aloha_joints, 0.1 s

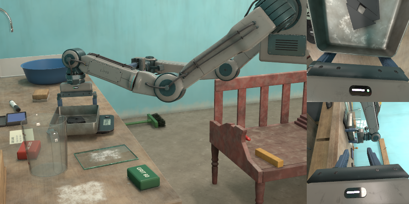R joints 42 -13 51 80 -85 3, 699 120 94, -6 100 0, 0 0 100, 50. L joints 49 19 57 8 -109 -69, 711 459 17, -6 8 -100, 84 54 0, 110. Torso joints 758. Camera -268 1688 524, 46 -84 -29, -88 -47 -3
[0.854, 0.331, 1.003, 0.132, -1.910, -1.212, 1.00, 0.731, -0.236, 0.890, 1.392, -1.481, 0.059, 0.45, 0.758]

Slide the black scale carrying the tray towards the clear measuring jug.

[0.856, 0.398, 0.969, 0.173, -1.906, -1.101, 1.00, 0.730, -0.237, 0.893, 1.391, -1.481, 0.060, 0.45, 0.758]
